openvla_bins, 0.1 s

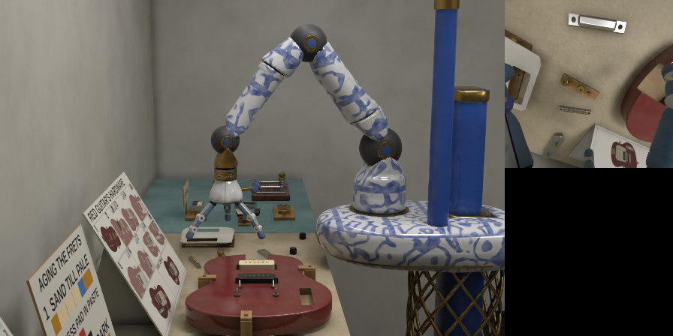R -68 174 1882, 1 98 20, 0 20 -98, 142, tips 0 -106 129, 92 54 131, -92 53 132. Base. Camera 600, -1 -98 -19

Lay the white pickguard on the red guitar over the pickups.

121 127 147 127 128 127 255 128 128 128 128 128 128 128 128 128 128 128 128
